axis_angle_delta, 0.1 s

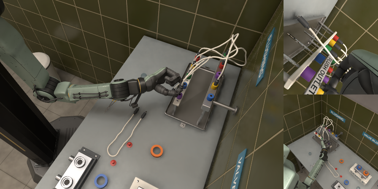R 729 -83 1041, 90 -43 -3, 43 90 -5, 0, tips 24 42 128, 25 68 131, 8 55 73, -14 52 65. Base. Camera 521 -584 1770, 4 55 -83, 100 -7 0

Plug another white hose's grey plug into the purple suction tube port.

position: 0.0 0.1 -1.0; rotation: -0.92 0.39 0.01 0.1; gripper: 0.0; thumb: 0.1 1.2 -0.5; index: 0.3 -1.4 -0.8; middle: 0.0 0.0 0.1; ring: 0.0 0.0 0.0
base: 0.0 0.0 0.0
